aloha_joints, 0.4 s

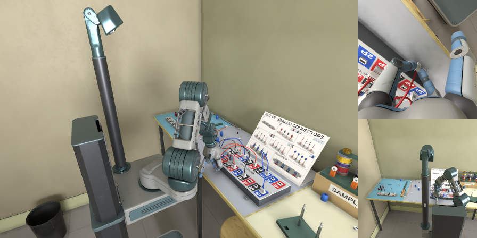R joints 69 -111 28 123 10 18 -50, 432 47 30, 24 -1 -97, 4 100 0, 8, tips 0 -13 157, 107 0 151, 0 14 157, -108 0 151. Torso joints 592. Base. Camera -130 -678 731, 39 83 -40, 89 -45 -5
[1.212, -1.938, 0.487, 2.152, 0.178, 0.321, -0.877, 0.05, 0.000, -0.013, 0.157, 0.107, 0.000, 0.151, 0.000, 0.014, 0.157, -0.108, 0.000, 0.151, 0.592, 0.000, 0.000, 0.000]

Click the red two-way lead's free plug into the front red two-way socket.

[1.204, -1.915, 0.428, 2.143, 0.165, 0.401, -0.897, 0.00, 0.000, -0.008, 0.154, 0.098, 0.000, 0.155, 0.000, 0.005, 0.153, -0.098, 0.000, 0.156, 0.592, 0.000, 0.000, 0.000]
